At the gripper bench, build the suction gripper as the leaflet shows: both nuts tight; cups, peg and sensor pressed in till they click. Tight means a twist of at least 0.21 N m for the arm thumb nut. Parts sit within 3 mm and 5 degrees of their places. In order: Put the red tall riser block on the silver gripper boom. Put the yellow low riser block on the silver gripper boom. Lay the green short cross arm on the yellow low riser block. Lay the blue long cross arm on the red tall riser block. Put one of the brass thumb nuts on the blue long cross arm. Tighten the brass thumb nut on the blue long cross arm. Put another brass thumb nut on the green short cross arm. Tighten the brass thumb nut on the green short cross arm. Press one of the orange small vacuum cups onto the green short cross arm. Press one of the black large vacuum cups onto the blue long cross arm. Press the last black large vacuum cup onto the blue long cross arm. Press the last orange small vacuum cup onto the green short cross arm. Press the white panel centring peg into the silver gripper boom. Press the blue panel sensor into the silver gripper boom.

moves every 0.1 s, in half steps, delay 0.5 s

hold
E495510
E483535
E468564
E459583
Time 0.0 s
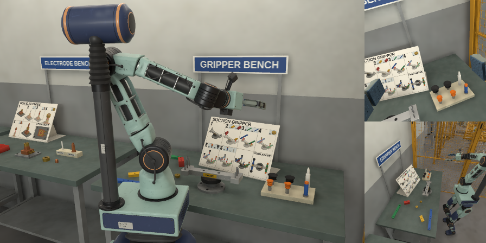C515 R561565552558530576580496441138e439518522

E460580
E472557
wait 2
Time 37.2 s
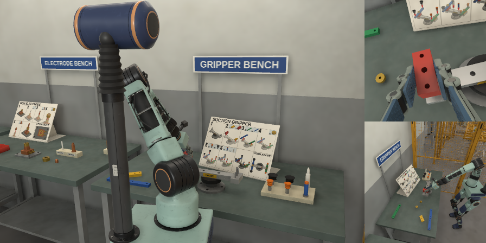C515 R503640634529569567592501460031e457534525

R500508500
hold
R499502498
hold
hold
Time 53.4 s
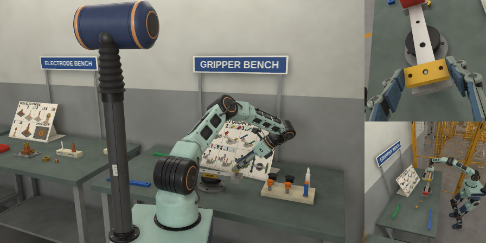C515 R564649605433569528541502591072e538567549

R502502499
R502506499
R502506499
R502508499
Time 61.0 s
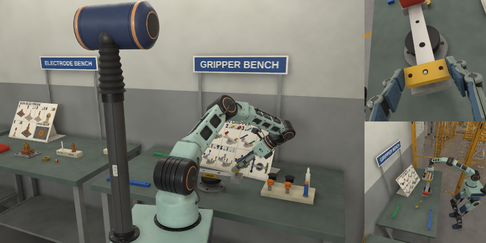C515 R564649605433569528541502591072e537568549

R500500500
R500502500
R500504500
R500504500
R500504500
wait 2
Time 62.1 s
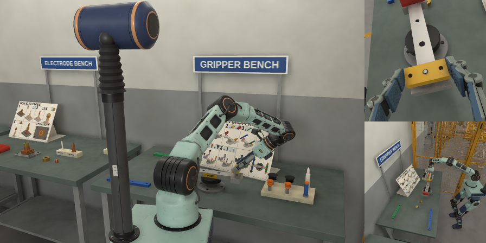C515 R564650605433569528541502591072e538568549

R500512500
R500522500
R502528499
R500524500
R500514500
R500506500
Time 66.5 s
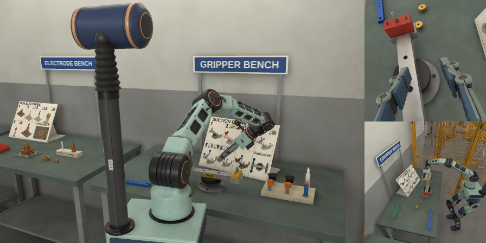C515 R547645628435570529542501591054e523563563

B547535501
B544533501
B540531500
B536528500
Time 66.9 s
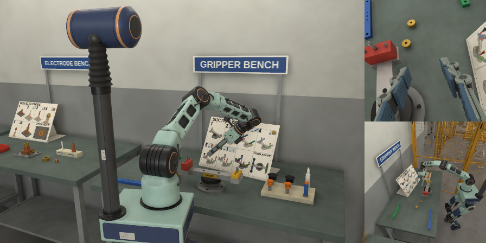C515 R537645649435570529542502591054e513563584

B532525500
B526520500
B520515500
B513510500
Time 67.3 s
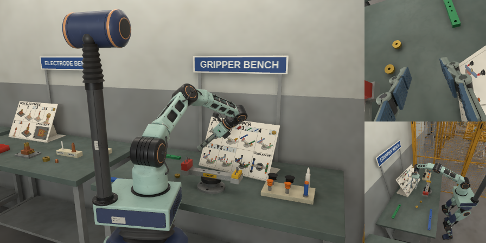C515 R525645672435570529542502591054e501563607

B507505500
hold
hold
hold
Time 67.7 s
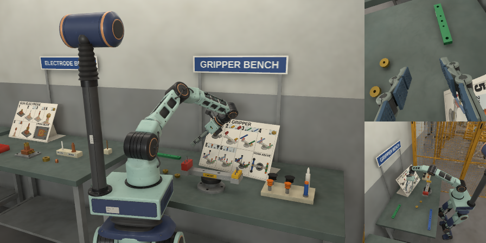C515 R517645688435570529542502591054e493564623

hold
R486506512
R468514528499500498500
R448526547499502496500
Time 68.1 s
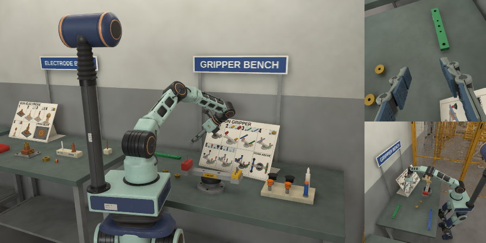C515 R515645692435570529542502591054e491564628

R431532560
R426534564499502498500
R425534565499504496500e453520523
R426532564e452522521
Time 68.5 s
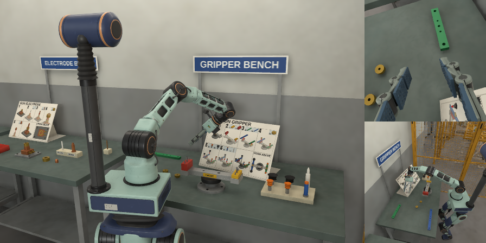C515 R514646693435570529542501591054e491564628

R428532563500502496500e461526520
R429532565500504496500e464526519
R429530560e466530518
R437526553501502497500
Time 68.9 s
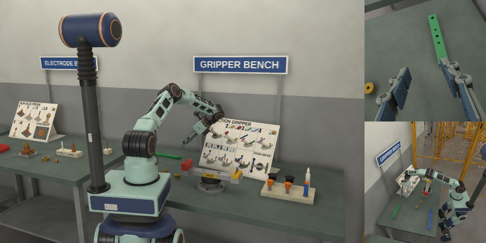C515 R500652705436571529542502591054e483567632

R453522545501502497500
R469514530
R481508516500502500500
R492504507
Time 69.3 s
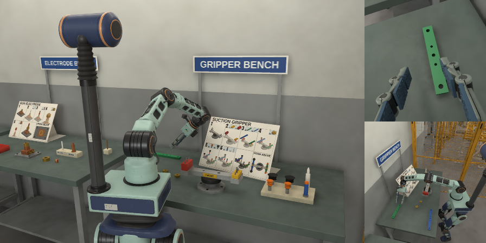C515 R485660719439574529544501590054e475573637

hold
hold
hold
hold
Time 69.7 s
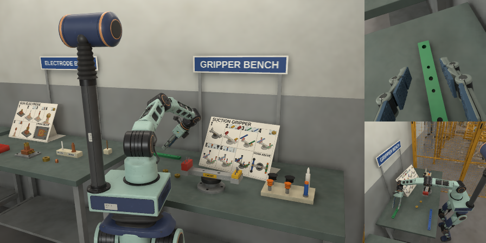C515 R474665729441575529545500589054e470579639

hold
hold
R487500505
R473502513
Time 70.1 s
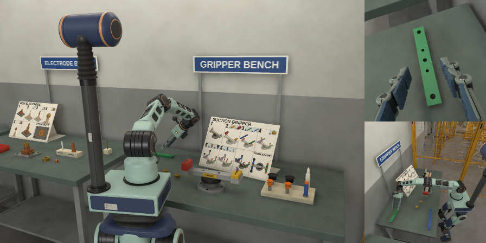C515 R473665730441575530546500589054e470580640

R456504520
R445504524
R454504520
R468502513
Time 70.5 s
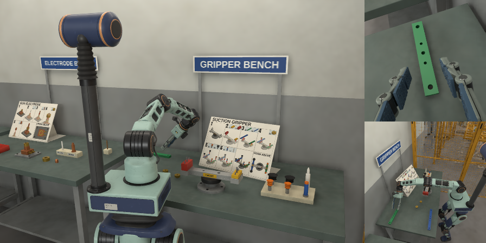C515 R473665730441575530546500589054e470580640

R488500507
hold
hold
hold
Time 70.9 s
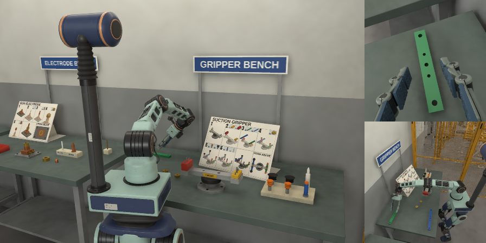C515 R466666734441575530545500589054e466581640

hold
R493514505500502500484
R488530507
R489544504
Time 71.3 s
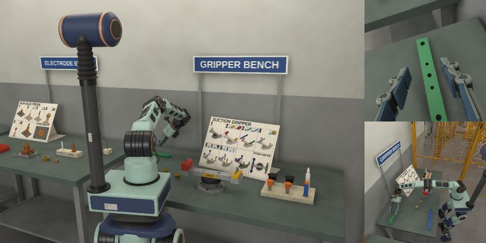C515 R460666736441575530545500589054e465582641

R497548503
R501540502e499530503
R500528500
R500514500
hold
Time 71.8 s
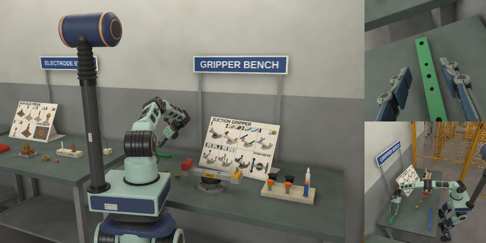C515 R458669737441575530546500589047e464584641

hold
R500500500500500500479
hold
hold
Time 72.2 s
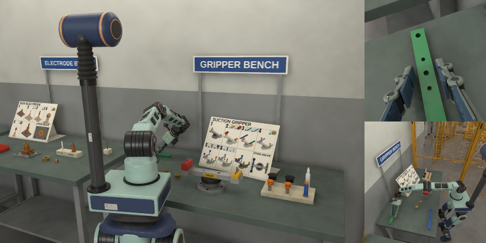C515 R458678737441575530546500589038e465591642

hold
hold
hold
hold
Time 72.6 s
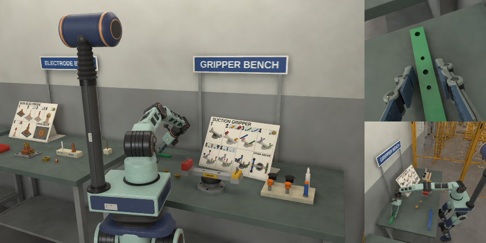C515 R458678737441575530546500589035e465591642

hold
R500486500
R503472497500502500500
R516458485500506500500
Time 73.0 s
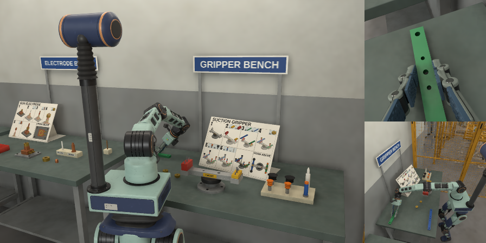C515 R458679737441575530546500589027e465591642

R534456471499512498500
R558462457500520500500
R577474444498524501500e497426477
R586480435498526501500e501434476
R583480439497528499500
R572482448497524499500
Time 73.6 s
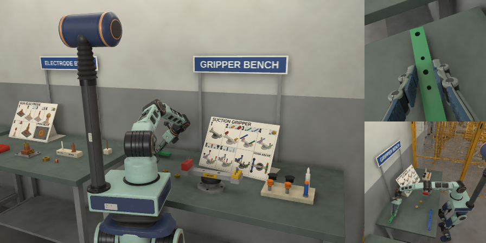C515 R459675737442575531547500588027e464585641

R562486456497520499500
R544490470498514501500
R523494482498508501500
R510498492
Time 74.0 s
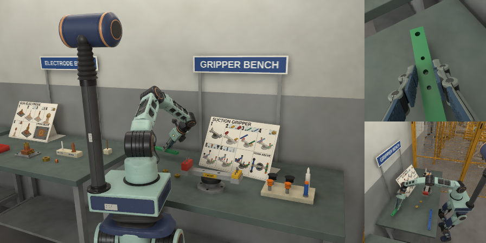C515 R475667725449575542563500577027e463568637

hold
hold
hold
B496501500
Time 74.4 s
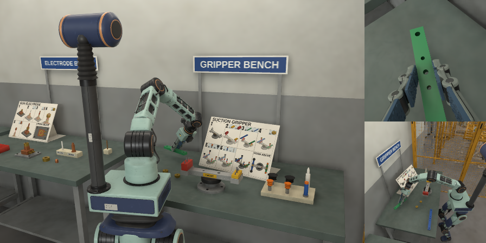C515 R487663716456575549574500567027e465559632

B486503500
B472507499
B460511499
B450514499
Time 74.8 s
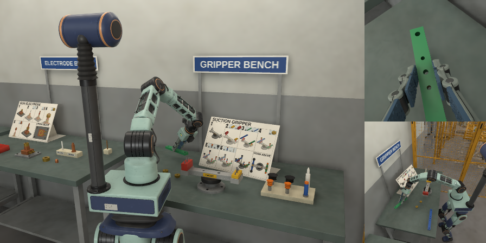C515 R489663714457575550576500565027e465558632

B445516499
B444516499
B449514500
B458512500
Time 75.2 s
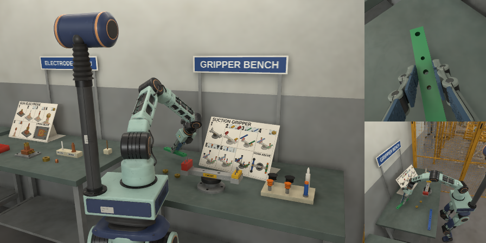C515 R487663709457576549576501565027e463558626

B469509499
B483505499
hold
hold
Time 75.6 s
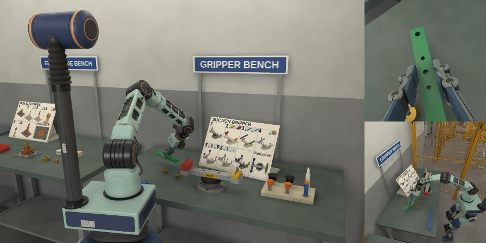C515 R475663684457575550576500565027e452558605

hold
hold
hold
hold
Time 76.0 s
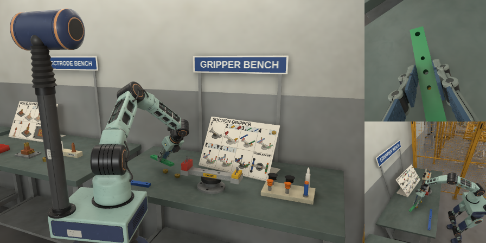C515 R470663673457575550576500565027e445558591

R510480492500506500500
R523456482500512500500
R536430472500518500500
R545416467500522500500
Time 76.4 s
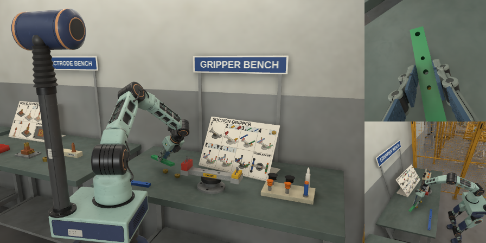C515 R470663674457575550576500565027e446558592

R548408463498524501500e485436452
R551412460498526501500e485442452
R554426459501526502500e493450455
R564434455501526502500
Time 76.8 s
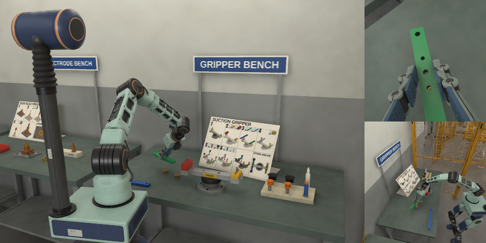C515 R474657671461575553580500560027e445554589

R570450450500524500500
R573464447500524500500
R580476442500526500500
R585486438498526501500e514488481
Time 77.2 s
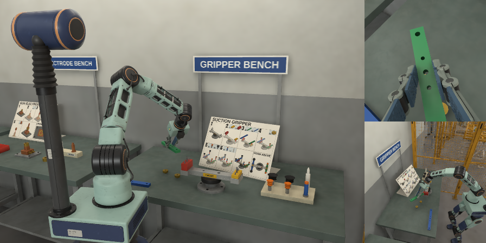C515 R483640664470576558589500545027e442540579

R588494434498526501500e517494489
R591500433500526500500e522496491
R591500433500526500500
R590500435500526500500
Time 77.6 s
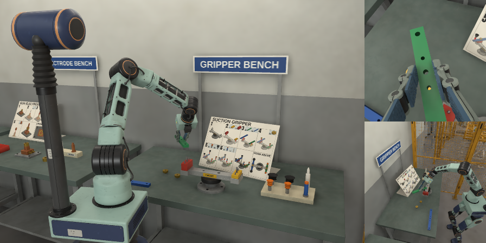C515 R498628653482575564596500527027e443531570

R590502433499526498500
R589506432499528498500
R586512435500526500500e531512507
R585518438500526500500
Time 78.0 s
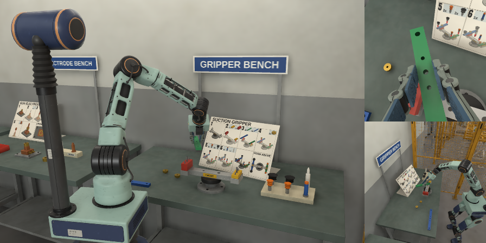C515 R519626637497575566600500505027e448529566

R587528437499528498500
R579536440499526498500
R570538448500522500500
R558534457500520500500
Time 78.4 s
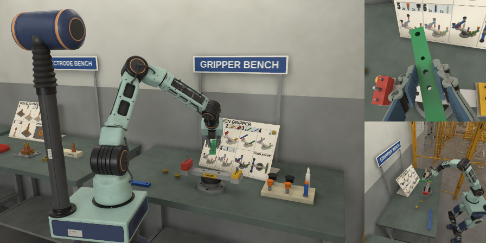C515 R539627622510575565599500484027e455530565

R537524470500514500500e520520513
R521514483499508498500e511516511
R510512492497504499500
R503512497
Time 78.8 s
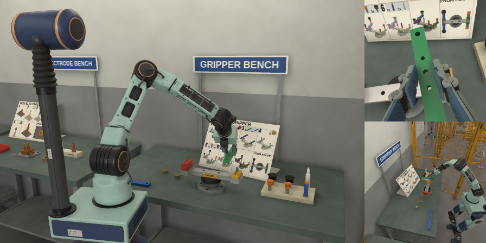C515 R556634608522575562594500466027e464534567

R500512500
R500512500
hold
hold
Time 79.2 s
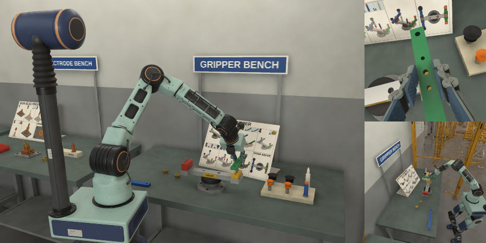C515 R564639603528575560591500458027e470539569

hold
R500500500
R498500501
R493502505
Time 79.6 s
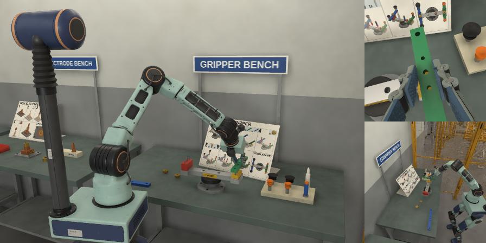C515 R564642602528576559591500458027e471540570

R489504509500498500500
R487506512
R489506509498498501500
R491510506
R496516502
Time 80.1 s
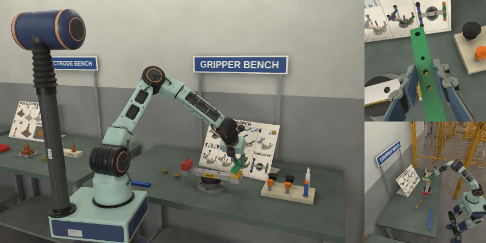C515 R564642602528576559591500457027e471541570

R500520500
R499520498
R499512498
hold
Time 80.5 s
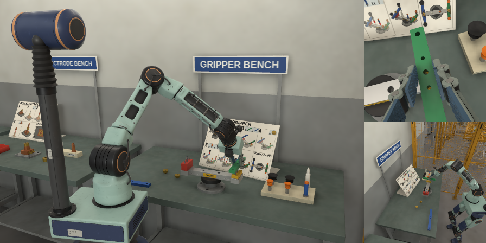C515 R562643605527576559591500459027e469541571

hold
R502498499
hold
hold
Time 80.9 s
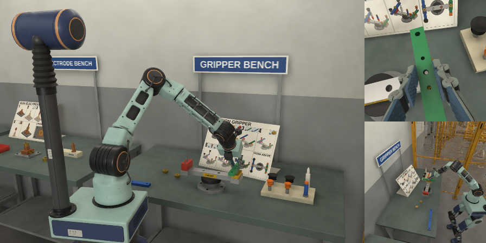C515 R561647605527576559591500459027e471542572

hold
hold
hold
hold
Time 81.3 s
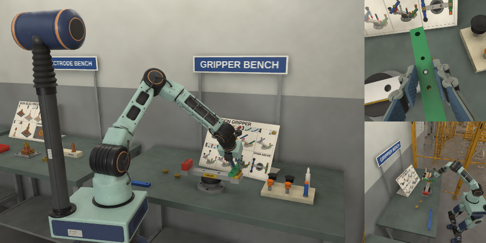C515 R562648605527576559591500459027e471543572

hold
hold
R499500503
hold
hold
hold
hold
R499498498
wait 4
R499500498
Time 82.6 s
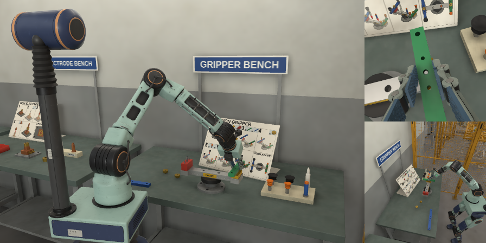C515 R562648605527576559591500459027e471543572

R501500497
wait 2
R500500500
R500502500
R500504500
R500506500
R499506498
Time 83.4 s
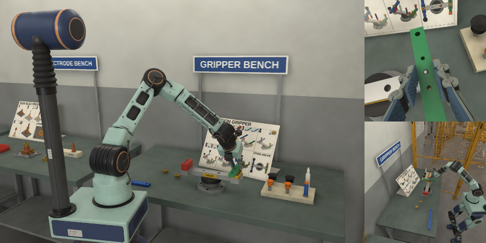C515 R562648605527576559591500459027e471543572

hold
hold
R498506501
R498504501
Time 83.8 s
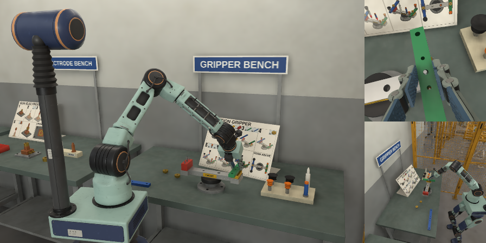C515 R562649605527576559591500459027e471543572

R496504500
hold
R496502502
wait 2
R497500499
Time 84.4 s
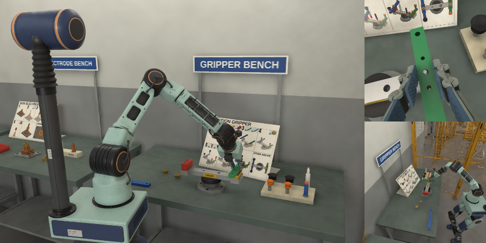C515 R562649605527576559591499459027e471543572

R499502498
hold
R500502500
hold
hold
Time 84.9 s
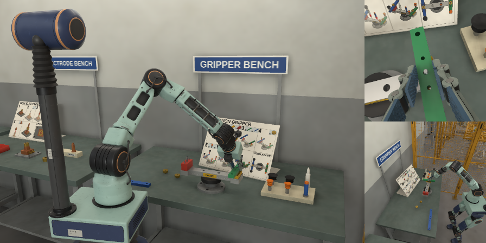C515 R561649605527576559591499459027e471543573

hold
R499506498
R499514498
R499512498
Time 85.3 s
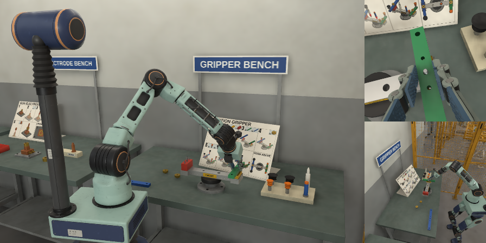C515 R561650605527576559591500459027e472544573

hold
hold
R500504500498500501518
hold
hold
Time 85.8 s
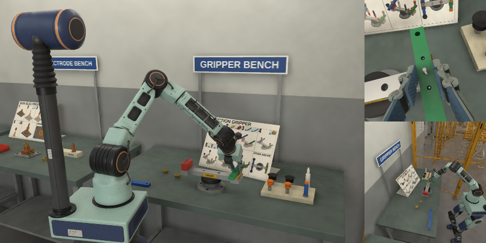C515 R561652605527576559591499459027e472544573

hold
hold
hold
R498482494e490492497
R495460487500498500509e483478490
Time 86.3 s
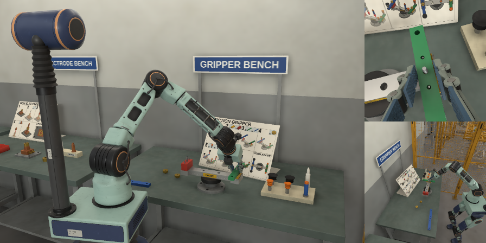C515 R561652605527576559591499459035e473545573

R492434486500492500500
R491414489500486500500
R480416497500478500500
R463428509500470500500e481468473
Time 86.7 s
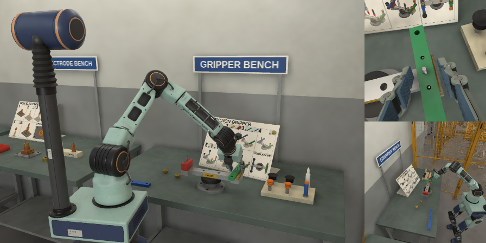C515 R561652605527576559591499459046e473545573

R436456517498468501500e474474483
R413480525498468501500e465474484
R397494529500468500500e461474483
R393498528500466500500e461476483
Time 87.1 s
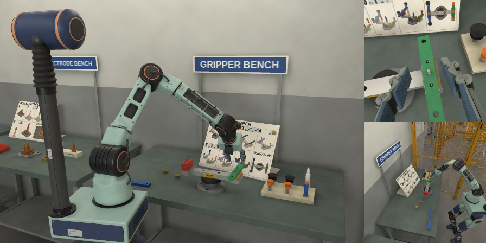C515 R559636602523576561594499466055e469537568

R391500529499466503500e463478483
R393500528499468503500e463480483
R391502529498468501500e462480481
R390502527498468501500e465482482
